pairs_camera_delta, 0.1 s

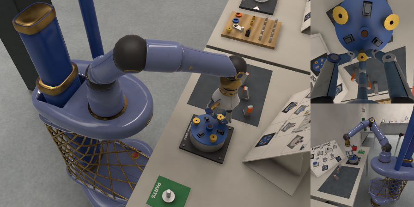R 242 47 1062, 2 62 79, -22 -77 60, 19, tips 0 -18 146, 17 8 147, -13 9 146. Base. Camera 1817, -2 -62 -78

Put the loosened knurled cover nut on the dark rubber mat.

position x=+0 y=-2 z=-1 rotation rx=-0.4 ry=-18.0 rz=-22.8 grip=-15 thumb thumb_x=+0 thumb_y=+14 thumb_z=-6 index index_x=-16 index_y=-10 index_z=-8 middle middle_x=+13 middle_y=-8 middle_z=-8 | base forward=+0 left=+0 turn_left=+0.0
